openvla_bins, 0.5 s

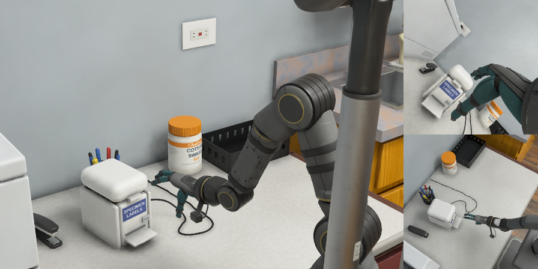R -84 154 1463, -46 55 69, -59 -78 22, 81, tips 12 -11 103, 18 89 104, 3 89 105. Camera 920, 1 -91 -41

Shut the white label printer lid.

done
